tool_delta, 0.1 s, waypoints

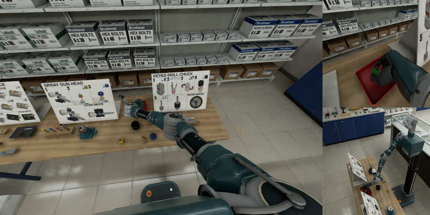R -212 676 545, -43 82 38, 67 0 75, 13, tips 15 25 124, 15 62 125, 7 45 62, -10 42 56, -22 41 51. Base. Head -8 52. Camera 710, 0 79 61, 100 0 0

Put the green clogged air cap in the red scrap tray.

R496502507500500500487t501516496i502484495m500500500r500500500l500500500 B500499500 E502500
